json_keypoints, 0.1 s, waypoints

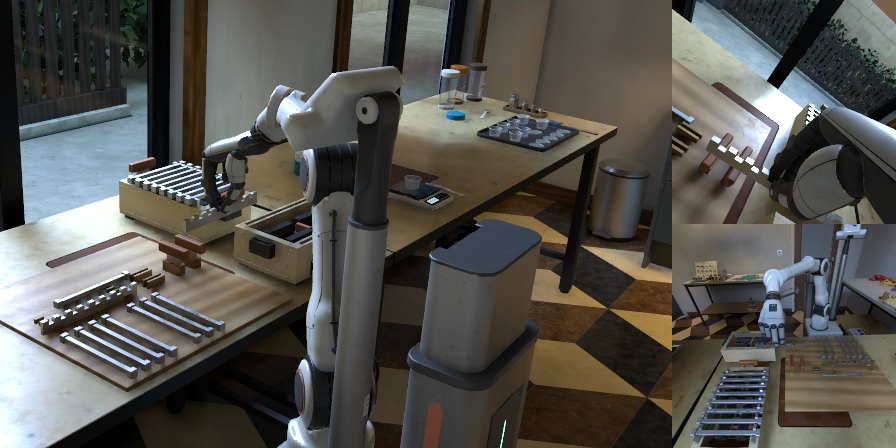R 606 -347 155, 7 0 -100, 100 -2 7, 1, tips 22 56 176, 34 77 178, 9 78 178, -14 60 80, -31 60 73. Base. Camera -575 1061 867, 49 -79 -38, -83 -55 8
{"arm": {"points": [597.1, -346.5, 274.9, 595.7, -346.4, 154.5, 616.3, -346.8, 156.0], "thumb": [21.8, 55.9, 175.9], "index": [33.5, 77.4, 178.4], "middle": [9.1, 78.3, 177.7], "ring": [-14.1, 59.9, 79.6], "little": [-31.2, 59.5, 72.6]}, "base": [0.0, 0.0, 0.000]}

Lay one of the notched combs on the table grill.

{"arm": {"points": [583.6, -422.3, 276.8, 581.9, -422.7, 156.4, 601.9, -423.3, 157.8], "thumb": [24.7, 85.2, 163.1], "index": [30.0, 61.6, 171.9], "middle": [8.0, 65.0, 170.9], "ring": [-14.2, 60.2, 79.1], "little": [-30.2, 58.6, 73.2]}}
